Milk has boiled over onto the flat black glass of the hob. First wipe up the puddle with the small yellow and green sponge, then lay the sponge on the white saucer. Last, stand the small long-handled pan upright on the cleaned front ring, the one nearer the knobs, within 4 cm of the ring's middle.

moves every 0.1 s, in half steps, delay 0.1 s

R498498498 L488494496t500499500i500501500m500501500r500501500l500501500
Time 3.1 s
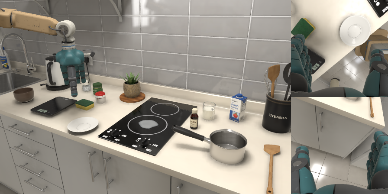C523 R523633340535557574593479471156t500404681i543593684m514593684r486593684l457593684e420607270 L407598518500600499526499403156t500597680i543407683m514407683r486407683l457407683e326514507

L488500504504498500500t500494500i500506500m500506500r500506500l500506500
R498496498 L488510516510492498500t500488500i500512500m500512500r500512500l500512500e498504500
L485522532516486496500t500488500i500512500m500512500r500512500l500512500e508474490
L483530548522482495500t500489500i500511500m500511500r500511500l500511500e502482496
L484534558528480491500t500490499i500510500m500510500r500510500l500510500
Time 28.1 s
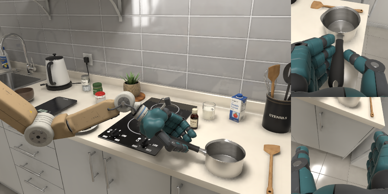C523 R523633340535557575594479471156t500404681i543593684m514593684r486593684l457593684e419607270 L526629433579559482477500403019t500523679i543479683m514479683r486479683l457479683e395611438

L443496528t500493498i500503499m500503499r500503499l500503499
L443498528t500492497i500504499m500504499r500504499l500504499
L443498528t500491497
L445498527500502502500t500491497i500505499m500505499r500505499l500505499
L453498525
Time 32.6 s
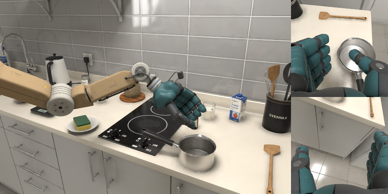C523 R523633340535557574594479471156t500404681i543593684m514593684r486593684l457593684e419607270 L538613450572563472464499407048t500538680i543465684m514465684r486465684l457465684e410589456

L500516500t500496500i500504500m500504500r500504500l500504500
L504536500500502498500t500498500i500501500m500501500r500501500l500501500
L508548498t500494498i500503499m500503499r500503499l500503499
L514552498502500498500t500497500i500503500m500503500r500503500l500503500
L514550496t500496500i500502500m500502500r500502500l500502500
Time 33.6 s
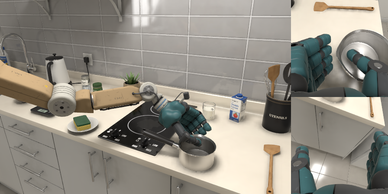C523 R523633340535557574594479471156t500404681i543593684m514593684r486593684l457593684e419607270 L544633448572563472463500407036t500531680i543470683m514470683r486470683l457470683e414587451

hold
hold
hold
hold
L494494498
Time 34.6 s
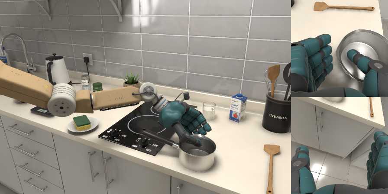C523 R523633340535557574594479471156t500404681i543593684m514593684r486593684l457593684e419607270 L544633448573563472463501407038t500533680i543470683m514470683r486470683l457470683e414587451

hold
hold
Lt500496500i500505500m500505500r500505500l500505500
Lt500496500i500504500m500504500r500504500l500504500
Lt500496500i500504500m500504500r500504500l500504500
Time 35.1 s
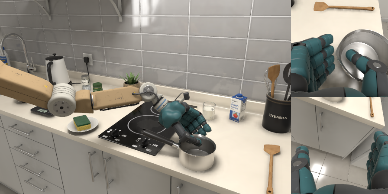C523 R523633340535557574594479471156t500404681i543593684m514593684r486593684l457593684e419607270 L544633448573563472463501407028t500529680i543476683m514476683r486476683l457476683e414587451

Lt500496500i500504500m500504500r500504500l500504500
Lt500496500i500504500m500504500r500504500l500504500
Lt500496500i500504500m500504500r500504500l500504500
Lt500496500i500504500m500504500r500504500l500504500
Lt500496500i500504500m500504500r500504500l500504500
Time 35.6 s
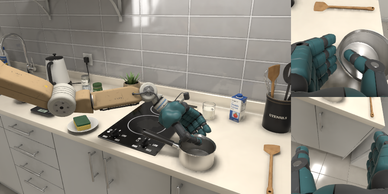C523 R523633340535557574594479471156t500404681i543593684m514593684r486593684l457593684e419607270 L544633448573563472463501407017t500524680i543481683m514481683r486481683l457481683e414587451

Lt500496500i500504500m500504500r500504500l500504500
Li500504500m500504500r500504500l500504500
Lt500496500i500504500m500504500r500504500l500504500
Li500505500m500499500r500505500l500505500
Lt500496500i500505500r500505500l500505500
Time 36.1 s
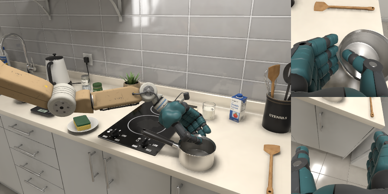C523 R523633340535557574594479471156t500404681i543593684m514593684r486593684l457593684e419607270 L544633448573563472463501407007t500520680i543487683m514487683r486487683l457487683e414587451

Li500505500r500505500l500505500
Lt500496501i500505500r500505500l500505500
Lt500497499i500501499m500501499r500501499l500501499
Lt500490496i500504498m500505498r500504498l500504498
Lt500482491i500508496m500508496r500508496l500508496
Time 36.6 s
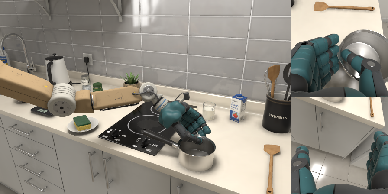C523 R523633340535557574594479471156t500404681i543593684m514593684r486593684l457593684e419607270 L544633448572563472463500407002t500517680i543489683m514489683r486489683l457489683e414587451

L492494500t500481490m500509496
L492492500t500483492i500509497m500509497r500509497l500509497
L494488502m500509497r500509497
L494482500
L494472500
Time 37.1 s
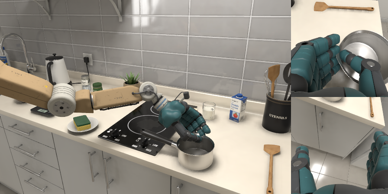C523 R523633340535557574594479471156t500404681i543593684m514593684r486593684l457593684e419607270 L544631448572563472463500407000t500513678i543491683m514491683r486491683l457491683e414588451

L494460500t500487495i500507497m500507497r500507497l500507497
L496448500t500485493m500508496r500508496
L496446498
L494450498i500508497l500508497
L494464500
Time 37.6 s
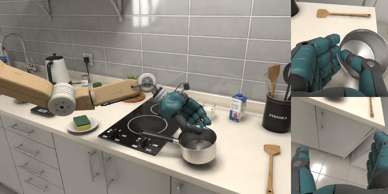C523 R523633340535557574594479471156t500404681i543593684m514593684r486593684l457593684e419607270 L544621448573563472464501407000t500514678i543491683m514491683r486491683l457491683e413587453

hold
hold
hold
hold
L480490515496496502500
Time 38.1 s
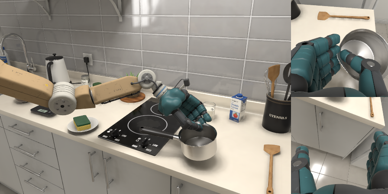C523 R523633340535557574594479471156t500404681i543593684m514593684r486593684l457593684e419607270 L544619448573563472463501407000t500514678i543491683m514491683r486491683l457491683e414587453

L467488531496490504500
L451490551496486504500
L440492564496484504500
L434496572496482504500
L434496572494480504500
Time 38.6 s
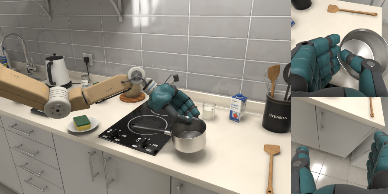C523 R523633340535557574594479472156t500404681i543593684m514593684r486593684l457593684e419607270 L533618460574564480475499403000t500514678i543491683m514491683r486491683l457491683e406593459

L436498572494478504500
L436498574494480504500r500509496
L434500574494480504500
L434500576496480504500
L436502574496480504500
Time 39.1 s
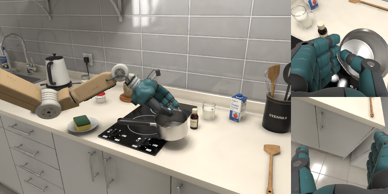C523 R523633340535557574594479472156t500404681i543593684m514593684r486593684l457593684e419607270 L516618480575566492495494400000t500514678i543491683m514491683r486491683l457491683e390600470

L436502574494478504500
L436504572494478504500
L436504572496480504500
L438508572496480504500
L438510570494480504500
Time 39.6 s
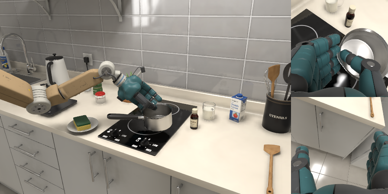C523 R523633340535557574594479472156t500404681i543593684m514593684r486593684l457593684e419607270 L499621501573568505515491401000t500514678i543491683m514491683r486491683l457491683e374600482

L442514566496482504500
L448520559496484504500
L463526539496488502500t500485494
L480526517498494502500
L494522502
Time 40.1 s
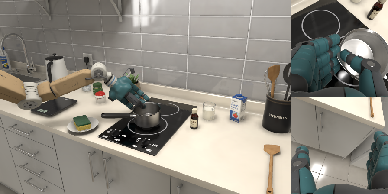C523 R523632341535557574594479471156t500404681i543593684m514593684r486593684l457593684e419607270 L486628517569571513529489405000t500514678i543491683m514491683r486491683l457491683e362598489

L498518498500498500500
Lr500510496
hold
L496496498
hold
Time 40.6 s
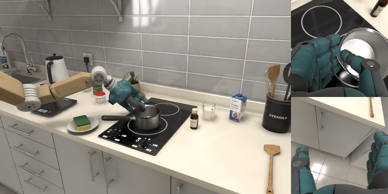C523 R523632340535557574594479471156t500404681i543593684m514593684r486593684l457593684e419607270 L486631517569571514530490405000t500513678i543491683m514491683r486491683l457491683e361600488

L498500498t500489496i500505498m500506498r500507497l500505498
Lt500496499i500502499m500502499r500503499l500502499
Lt500501500i500499500m500499500r500499500l500499500
Lt500501500i500499500m500499500r500498500l500499500
Lt500502500i500498500m500498500r500498500l500498500
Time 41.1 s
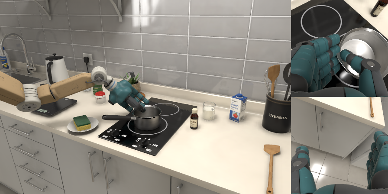C523 R523633340535557574594479471156t500404681i543593684m514593684r486593684l457593684e419607270 L486632517569571514530489405000t500515679i543490683m514490683r486490683l457490683e361600487

Li500497500m500497500r500497500l500498500
Lt500506500i500493500m500492500r500492500l500493500
Lt500514500i500487500m500486500r500486500l500487500
L498494498t500521500i500482500m500482500r500482500l500482500
L494476496t500522500i500480500m500480500r500480500l500480500
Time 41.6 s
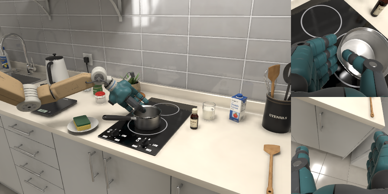C523 R523633340535557574594479471156t500404681i543593684m514593684r486593684l457593684e419607270 L486632517569571514530489405016t500523679i543481683m514481683r486481683l457481683e361600487

L488452494t500521500i500483500m500483500r500483500l500483500
L474428491t500513501i500487500m500487500r500487500l500487500
L460414487
L443412482
L431418478
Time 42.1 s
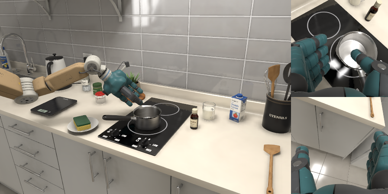C523 R523632340535557574594479472156t500404681i543593684m514593684r486593684l457593684e419607270 L477613514569571514530489405059t500544680i543459683m514459683r486459683l457459683e353591496

L423430476
L423444474
L437462478
L456476485
L478488493
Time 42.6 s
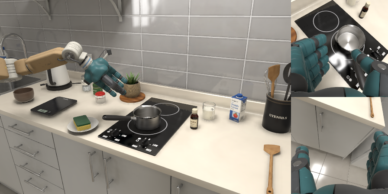C523 R522632340535557574594479472156t500404681i543593684m514593684r486593684l457593684e420607270 L460601509569571514530489405059t500544681i543459683m514459683r486459683l457459683e334570507

hold
hold
hold
hold
hold
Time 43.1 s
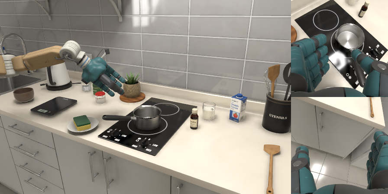C523 R523633341535557574594479471156t500404681i543593684m514593684r486593684l457593684e420607270 L460600509569571514530489405059t500544681i543459683m514459683r486459683l457459683e333569508

hold
hold
hold
hold
hold
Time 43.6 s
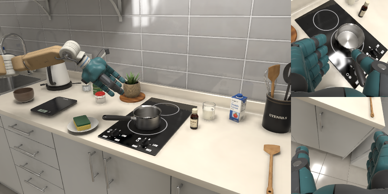C523 R523633340535557574594479471156t500404681i543593684m514593684r486593684l457593684e420607270 L460600509569571514530489405059t500544681i543459683m514459683r486459683l457459683e333569508

hold
hold
hold
hold
hold
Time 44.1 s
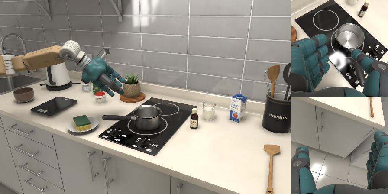C523 R523632340535557574594479471156t500404681i543593684m514593684r486593684l457593684e420607270 L460600509569571514530489405059t500544681i543459683m514459683r486459683l457459683e333569508

done
